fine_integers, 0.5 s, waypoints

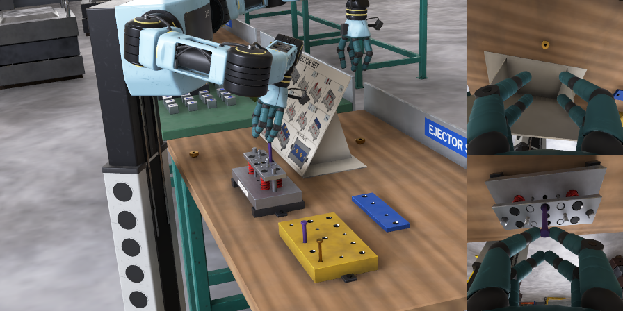R 277 -51 989, -30 -15 -94, 43 -90 0, 8, tips 19 -12 130, 19 12 131, -19 5 128, -19 -7 128. L 459 359 1071, -7 -5 -100, 65 -76 0, 36, tips 19 26 131, 19 -26 131, -19 -26 131, -19 26 131. Base. Camera 702 -1615 1521, -29 90 -34, 96 28 -8
27715,-5144,98888,29457,6654,-5135,825,1872,-1228,13030,1857,1218,13057,-1857,536,12773,-1857,-663,12763,45939,35868,107050,29186,10791,-1257,3558,1880,2592,13095,1857,-2586,13108,-1857,-2571,13113,-1857,2597,13111,0,0,0

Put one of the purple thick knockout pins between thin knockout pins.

27669,-5138,97616,29459,6656,-5125,0,1872,-362,12703,1857,-275,12431,-1857,-174,12446,-1857,56,12436,45932,35885,107048,29190,10792,-1257,3547,1879,2614,13156,1857,-2621,13148,-1857,-2607,13153,-1857,2555,13139,-4,-14,-1
